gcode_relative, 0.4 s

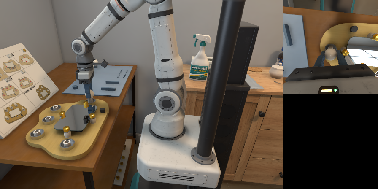R 429 -56 853, 0 1 -100, -18 98 1, 38. Base. Camera 80 702 1261, 12 -88 -46, -99 -13 0

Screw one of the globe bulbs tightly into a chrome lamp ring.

G91 G1 X0.2 Y-0.1 Z-0.4 A-0.6 B-0.4 C50.9 S53.1
